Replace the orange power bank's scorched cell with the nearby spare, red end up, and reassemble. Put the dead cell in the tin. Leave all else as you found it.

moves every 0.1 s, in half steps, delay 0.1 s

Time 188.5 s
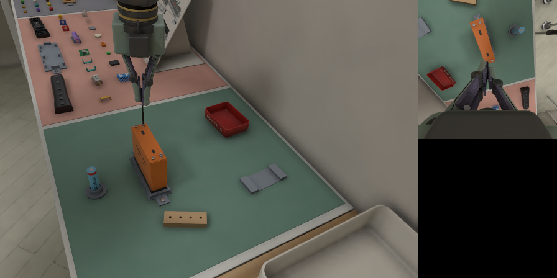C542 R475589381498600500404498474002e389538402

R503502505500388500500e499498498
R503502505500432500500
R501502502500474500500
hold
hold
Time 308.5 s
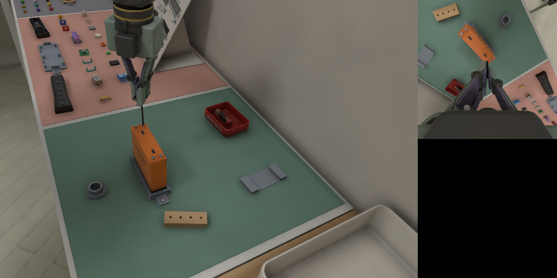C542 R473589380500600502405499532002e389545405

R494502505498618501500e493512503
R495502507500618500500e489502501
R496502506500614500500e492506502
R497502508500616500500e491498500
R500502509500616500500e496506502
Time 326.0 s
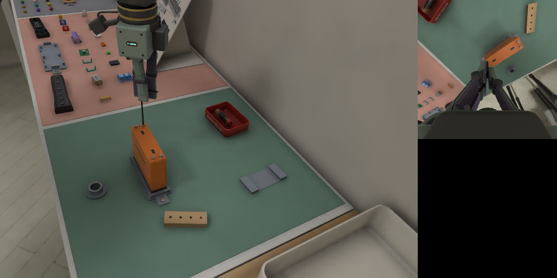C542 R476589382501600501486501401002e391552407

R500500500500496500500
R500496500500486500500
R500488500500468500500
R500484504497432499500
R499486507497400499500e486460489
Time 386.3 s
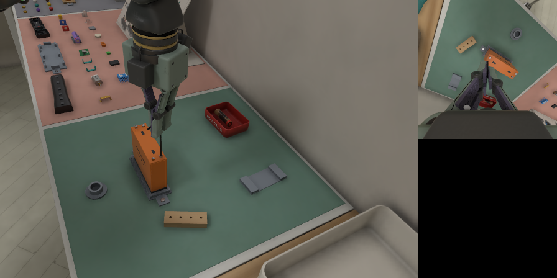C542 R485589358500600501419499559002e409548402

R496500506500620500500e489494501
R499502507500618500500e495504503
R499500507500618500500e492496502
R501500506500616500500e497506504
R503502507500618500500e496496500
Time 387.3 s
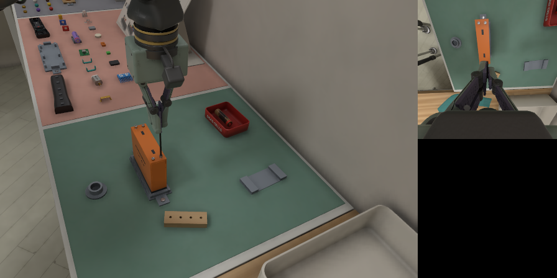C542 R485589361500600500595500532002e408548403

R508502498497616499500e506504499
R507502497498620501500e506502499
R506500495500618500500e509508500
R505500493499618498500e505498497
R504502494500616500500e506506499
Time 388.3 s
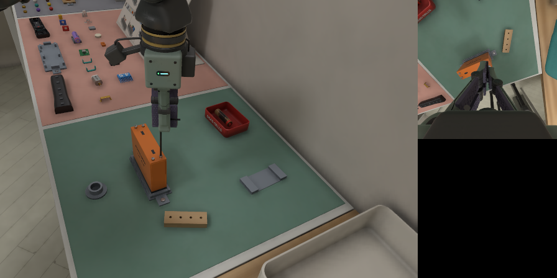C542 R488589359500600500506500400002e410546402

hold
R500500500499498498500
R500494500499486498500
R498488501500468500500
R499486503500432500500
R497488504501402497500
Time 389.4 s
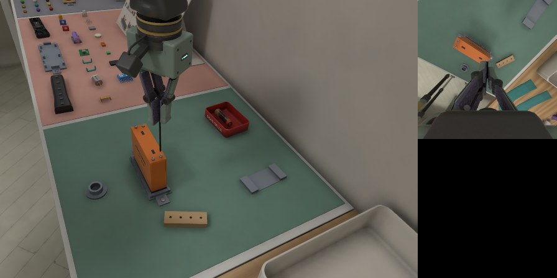C542 R486585360500600501592500462002e406538399

R493498499500382500500e495494498
R495500498500382500500e498502501
R496500497500384500500e498500501
R496500495500382500500e501504502
R496500495500380500500e498500501
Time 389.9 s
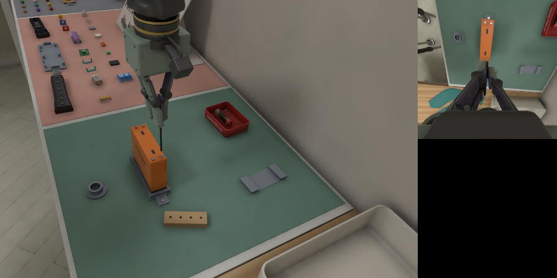C542 R485585360500600501578500563002e405537399

R497500495500382500500e500500500
R497500495500382500500e503504501
R499500494500382500500e502500499
R502500495498382501500e504504500
R504500494498384501500e502498499
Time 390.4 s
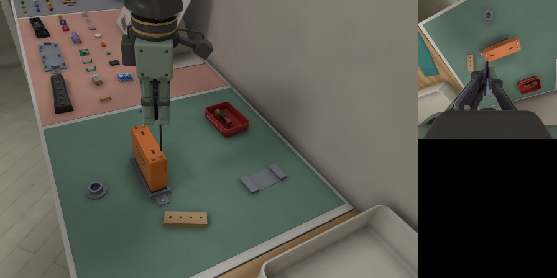C542 R484585359499600500479500598002e405537399

R505500496500384500500e504502500
R505500496500384500500e504502500
R505502497500382500500e502500499
R506500499500382500500e504504500
R506500499500384500500e504498498
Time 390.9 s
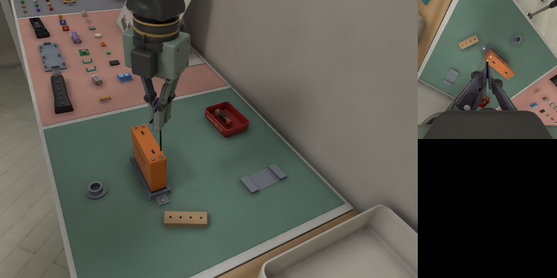C542 R485585358500600499404500527002e406538399

R506500499500384500500
R505500502500392500500e497486495
R504498503500432500500e504508503
hold
R500500500500496500500
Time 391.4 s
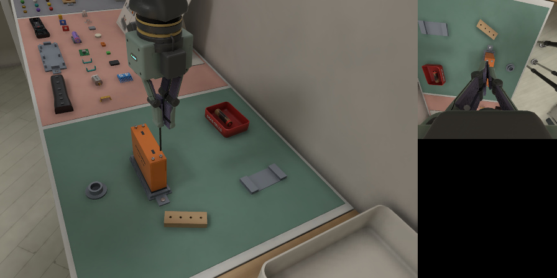C542 R487585358501600499421500438002e406536399

hold
hold
hold
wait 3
R498506501
R499512503497500499500
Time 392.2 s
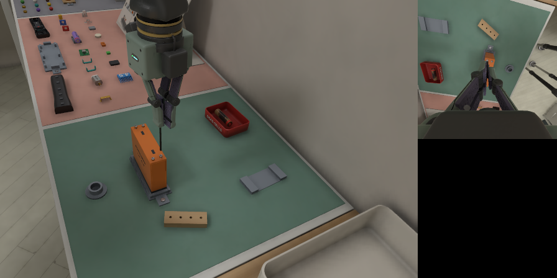C542 R487585358501600499423500437002e406536399

R501514502
R501514502
R500512500
R500510500
R500506500
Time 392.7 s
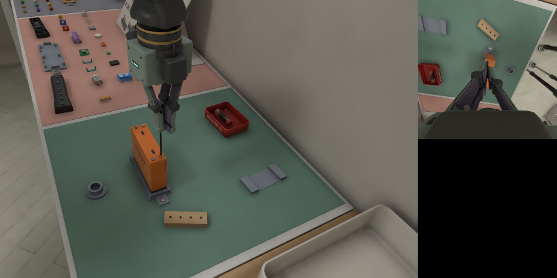C542 R487588358501600498423500437002e406538400

hold
hold
R500502500500512500500
R497502499500530500500
R497502499500564500500
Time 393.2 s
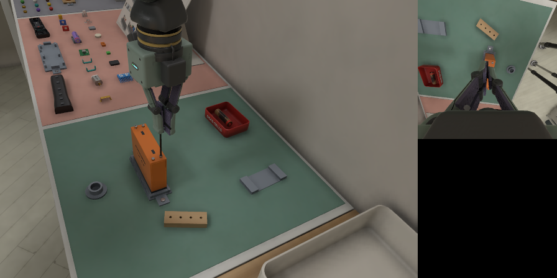C542 R487589358501600498419500442002e406539400

R496502497500598500500e515544513
R495502498500614500500
R496502500500616500500
R496502502500618500500e504512503
R496502502500616500500e500498500
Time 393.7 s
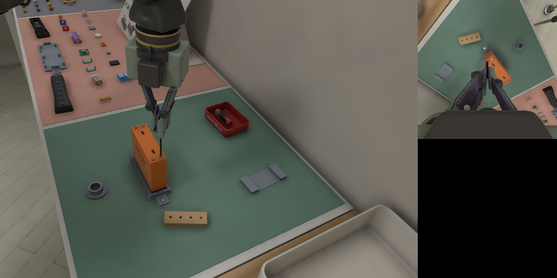C542 R485589358499600498405500531002e409548402

R495502503500616500500e497494499
R497502504500620500500e500498500
R498502505500618500500e497496499
R500502504500618500500e500500500
R500502504500618500500e497496499
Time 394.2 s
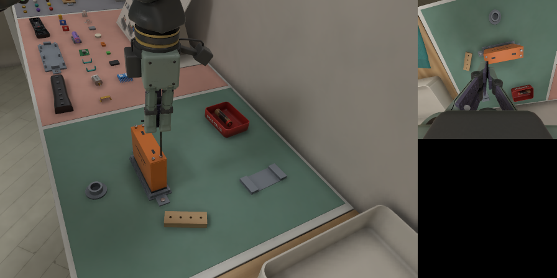C542 R484589359498600500483499598002e409547402

R503502505500618500500e498500501
R503502505500616500500e496496500
R504502505500618500500
R504502503500618500500e498500501
R505502502500618500500
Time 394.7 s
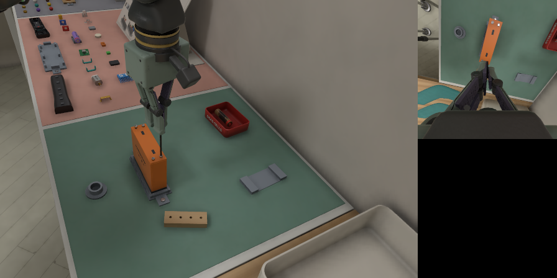C542 R485589360499600502580500560002e409547402

R505502502500616500500e496498500
R506502499500618500500e498502501
R506502499500618500500e498502501
R505502497500618500500e498502501
R505502497498618501500e501508502
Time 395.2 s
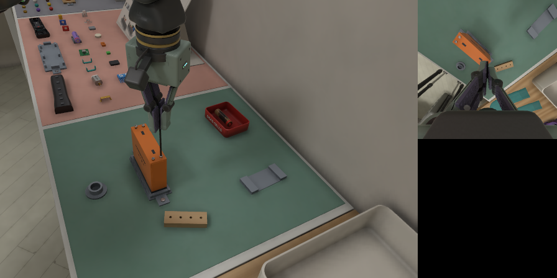C542 R486589360501600503590500457002e409547402

R505502496498618501500e498500501
R502502495500618500500
R502502495499610498500
R501502497500570500500
R501502497500524500500
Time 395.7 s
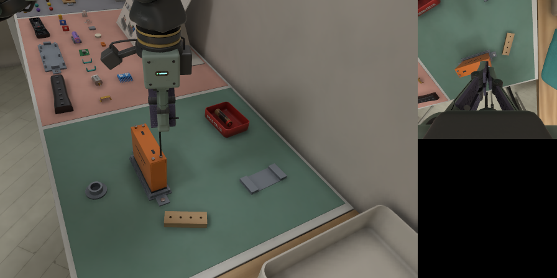C542 R487589359503600500510500401002e410551403

hold
hold
R500494500498486501500
R499488503498466501500
R499486503498432501500
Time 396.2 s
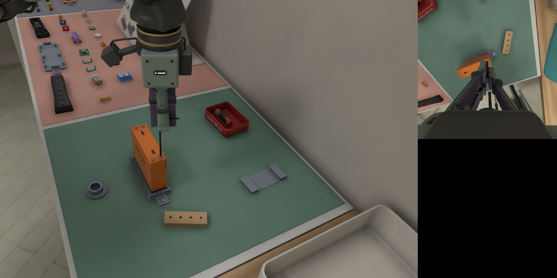C542 R487588359502600500513500401002e410551403

R500486504499402503500e489452487
R500488504499388503500
R495490504500382500500
R494494505500384500500
R495496503500382500500e491482495
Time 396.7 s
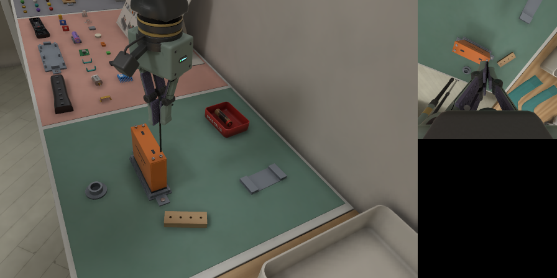C542 R487585360501600501588500452002e407540400

R496500500500382500500e495492498
R496502500500382500500e498500501
R493500499500384500500e498502501
R494500496500384500500e498500501
R496500495500384500500e501504502
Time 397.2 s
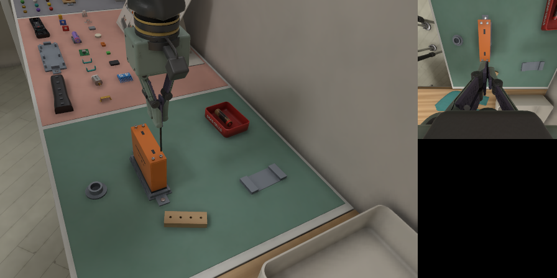C542 R485585360500600501583500555002e405537399

R496500495500384500500e498500501
R497500495500386500500e501504502
R499500494500382500500e498492496
R501500493500382500500e502498499
R502498495500382500500e504508503
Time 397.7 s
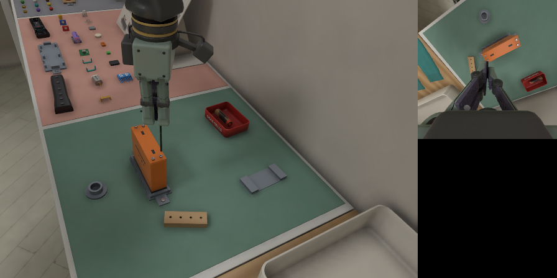C542 R484585359499600500490500599002e405537399

R503500496500382500500e503504501
R503502496500384500500e504508503
R505500496500384500500e502498499
R505500497500382500500e504502500
R506500499500384500500e501494497
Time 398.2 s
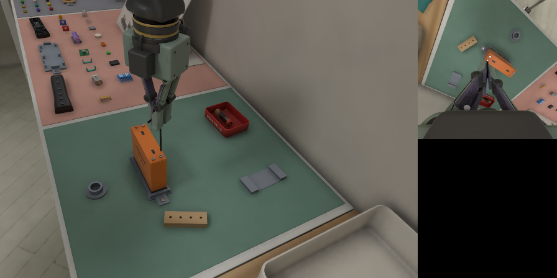C542 R485585358499600499407500537002e406538399

R506500499500382500500e502498499
R507500501500382500500
R507500501499390498500e492472488
R503498501500432500500
R500500500500476500500
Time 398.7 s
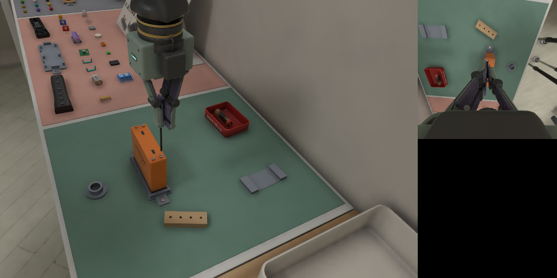C542 R487585358501600499420500440002e406534398

R500500500
hold
hold
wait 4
R500502500e502508504
R499506498502500499500e503516507
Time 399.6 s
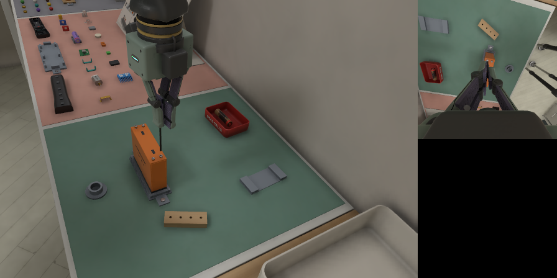C542 R487585358501600499423500436002e405533397

R499508498e506522508
R500508500e506522508
R500506500e505514506
R500506500502500499500
R500506500
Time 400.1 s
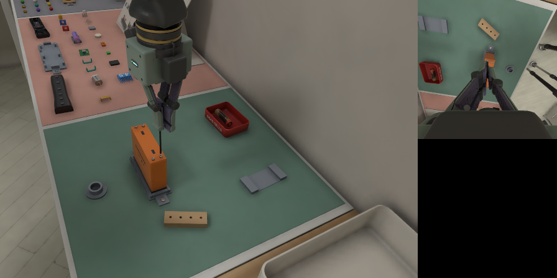C542 R487587358501600500423501436002e407538399

R500508500
R500510500
R500510500
hold
hold
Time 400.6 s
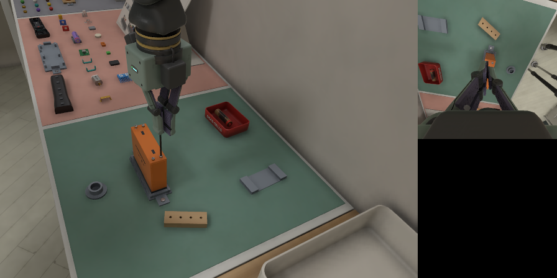C542 R487589358502600501423502436002e407538400

hold
R500502500500512500500
R497502499500530500500
R495502498500564500500
R495502498500598500500
R494502501500614500500e511550514
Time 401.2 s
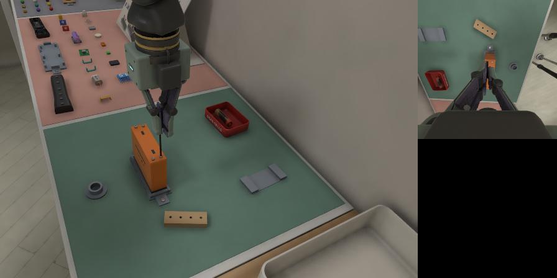C542 R486589357502600500410502457002e407541401

R494502501500618500500
R493502503500618500500e498518505
R494500505500620500500e495506503
R496500506500618500500e494498501
R498502505500616500500e496496500
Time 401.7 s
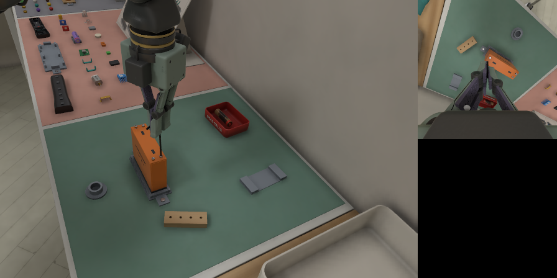C542 R484589358501600499420502560002e407549403

R499502507500618500500e496494500
R500502509500616500500e498500501
R502502508500618500500e500498500
R503502507500618500500e504504500
R505502506502618499500e505496497
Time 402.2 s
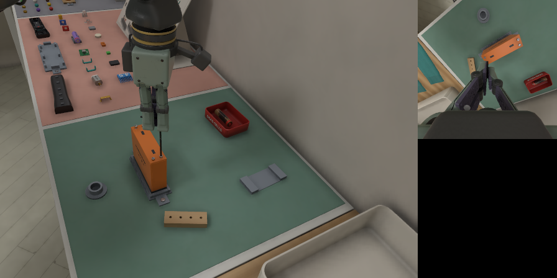C542 R484589360499600498515502599002e407548403

R506502504502616499500e505498497
R508502503500618500500e505496497
R508502503500620500500
R509502500500616500500e505496497
R508502498500616500500e505496497
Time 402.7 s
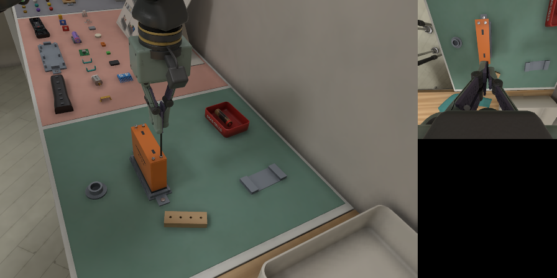C542 R486589361498600500595502532002e409548403

R507502497500618500500e503490496
R506500495499618498500e506504499
R505500493499618498500e501496497
R505502493500620500500e504500498
R503502492500618500500e505510502
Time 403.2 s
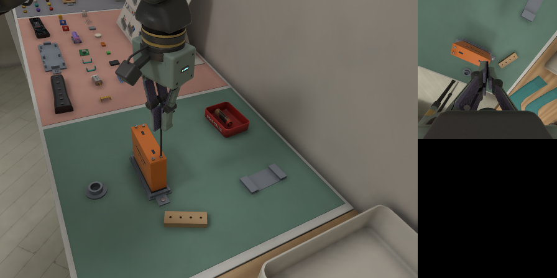C542 R487589360499600501573502431002e410547402

R501502493500612500500e498500501
R500500496500570500500
R499500498500526500500
hold
hold
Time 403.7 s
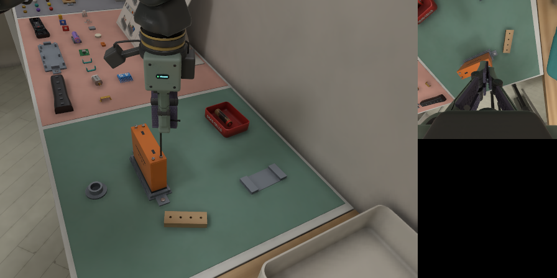C542 R488589359500600502506502400002e411547401

R500494500497486499500
R499488503497468499500
R498486505497434499500e486468494
R496488506497402499500
R496488506499388498500
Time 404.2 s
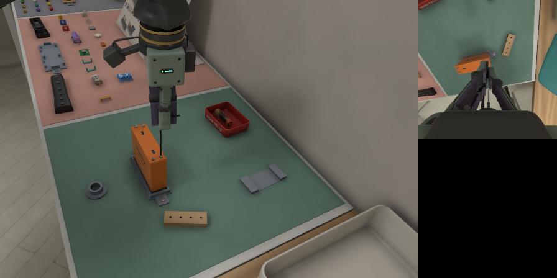C542 R487587359500600501532501405002e409543401

R496490506499384498500e486478494
R495494503500384500500e492490497
R495498503500382500500e496502502
R494500501500384500500e496496500
R494500501500384500500e496500502
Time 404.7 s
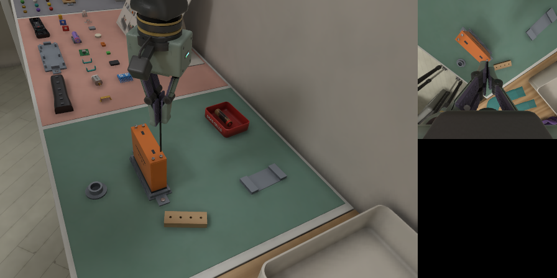C542 R486585361500600501599500483002e406538399

R493500499500382500500e498502501
R495500498500382500500e498500501
R496500495500384500500e499496498
R497500495500384500500e499494498
R497500495500382500500e501504502
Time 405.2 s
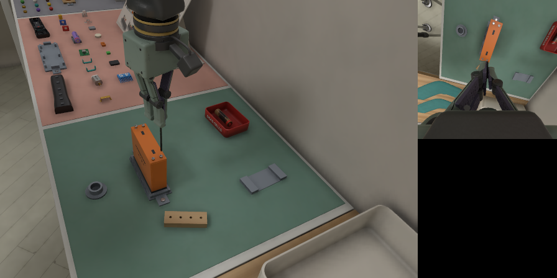C542 R485585360499600501562500579002e405537400

R499500494498386501500e499498498
R499500494498384501500e502502499
R502500495500380500500e502500499
R504500494500384500500e504502500
R505500496500384500500e505506502
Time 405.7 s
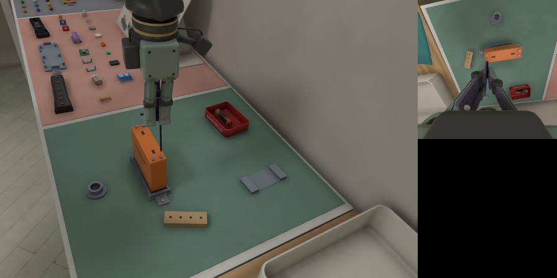C542 R485585359499600499458500591002e405537399

R505500497500384500500e502498499
R505500497500382500500e504502500
R505500497500382500500e504498498
R506500499500382500500e504502500
R505500502500384500500e499488494
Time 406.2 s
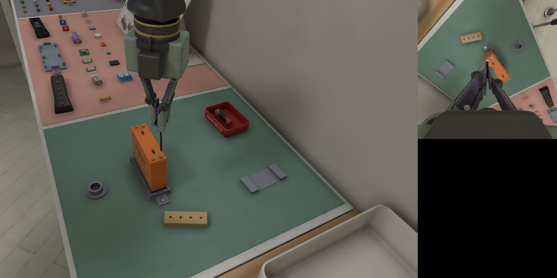C542 R486585358500600499400500505002e406537399

R505500502500392500500
R503498501500432500500
hold
hold
hold
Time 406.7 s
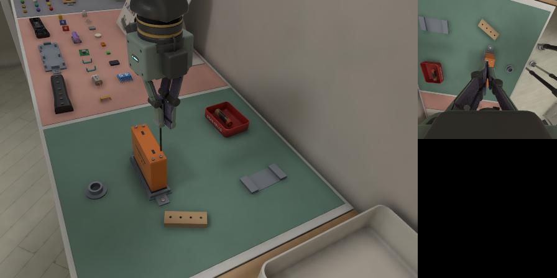C542 R487585358501600499423500437002e405533397

R500500500500500500500
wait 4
R498506501
R499512503497500499500
R499514503
R501514502
R500512500
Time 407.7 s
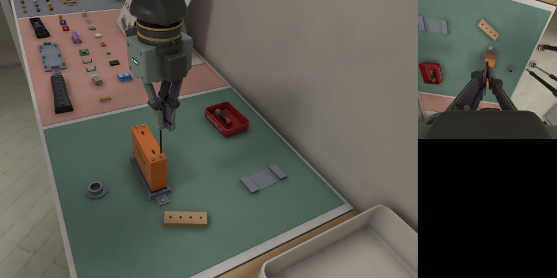C542 R487587358501600498423500437002e404534398

R499510498
R500506500
hold
hold
R500502500500512500500
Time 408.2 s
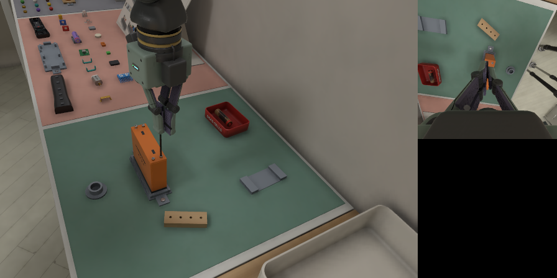C542 R487589358501600498423500437002e405535398

R499502498500530500500
R497502499500564500500e511532513
R496502497500598500500
R495502498500614500500
R496502500500616500500
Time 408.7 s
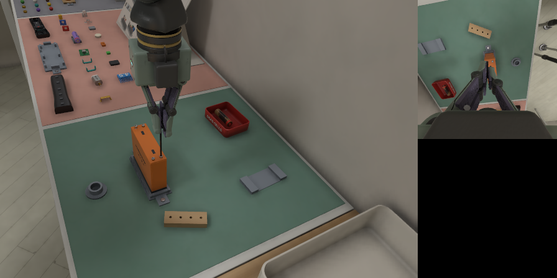C542 R486589358500600498403500477002e407540401

R496502502500618500500
R496502502500616500500e506518504
R495502504500616500500
R495502504500616500500e497496499
R498502505500618500500
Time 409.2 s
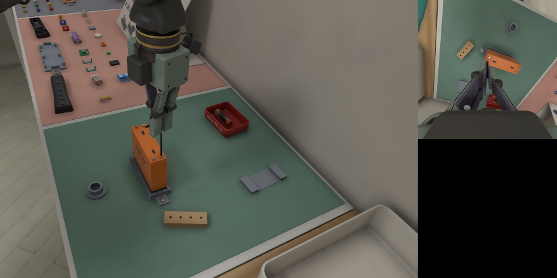C542 R485589358498600499434499575002e409548402

R500502504500618500500e497494499
R501502506500616500500e498500501
R503502505500618500500e495490498
R503502505500618500500e498500501
R504502503500616500500e498500501
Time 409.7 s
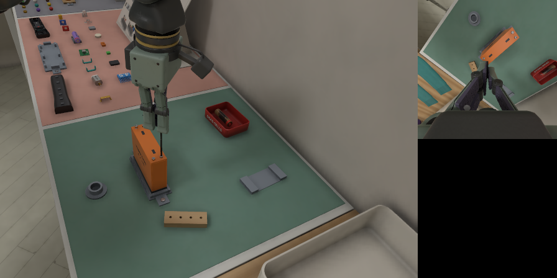C542 R485589360498600501537500593002e409547402

R504502503500618500500e498502501
R505502502500618500500e499506503
R505502502500620500500e498502501
R506502499500618500500e501506502
R506502499500616500500e496500502
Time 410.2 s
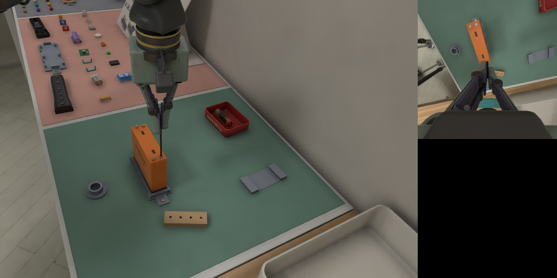C542 R486589361500600503599500510002e409547402

R505502497500618500500e501506502
R505502496498616501500e496500502
R505502496500618500500e498502501
R502502495500618500500e499506503
R502502495500610500500e498502501
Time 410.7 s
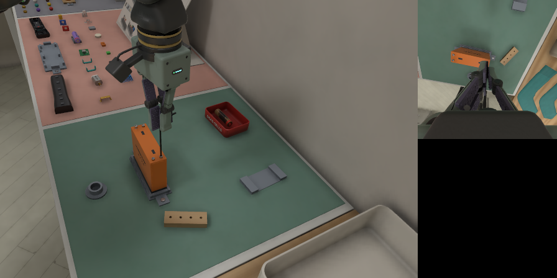C542 R487589360502600501556500417002e409548402

R501502497500572500500
hold
R500502500499506498500
hold
R500502500502498499500
